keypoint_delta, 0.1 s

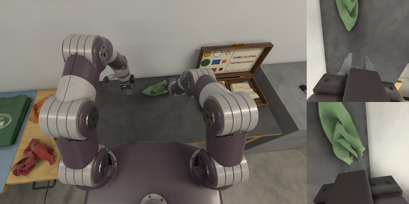R 102 781 575, -11 74 67, -11 -67 73, 2. L -138 692 477, 6 100 5, 7 5 -100, 36. Base. Head 0 60. Camera 834, 0 87 49, 100 0 0

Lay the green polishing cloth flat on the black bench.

R500497499500503497499497503 L500500500 B500500500
